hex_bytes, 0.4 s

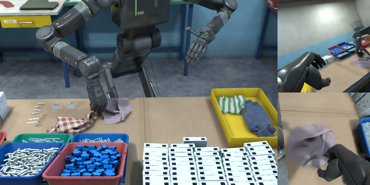R -205 780 1114, -35 87 36, 60 50 -63, 21, tips 15 22 124, 15 72 125, 6 44 74, -10 40 66, -22 39 59. L 238 633 1307, -48 68 -55, 13 67 73, 42, tips 15 -18 124, 21 -75 125, 4 -75 125, -13 -76 122, -27 -78 110. Base. Camera 808, -1 53 85, 100 1 0

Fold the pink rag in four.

80F7D3794800800800FFF8128D47D581A7347D48018007C08017FF7C980C8007C9800800800800800800905800800800800800800800800800800800800800800800800800800
